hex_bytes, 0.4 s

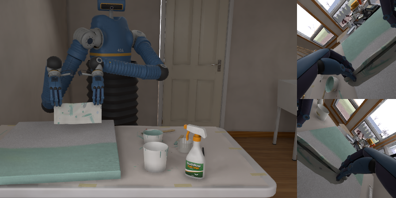R -481 351 1477, 0 100 0, 28 0 -96, 6, tips 15 18 145, 22 38 141, 6 39 141, -10 42 138. L -286 352 1535, 0 100 0, -28 0 96, 5, tips 14 -19 145, 23 -38 141, 6 -40 142, -10 -42 138. Camera 567, 0 21 98, 100 -2 0

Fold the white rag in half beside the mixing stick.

8037F77FC800800800FFF8008008008008008008008008008008008008038057F1800800800FFF800800800800800800800800800800800800
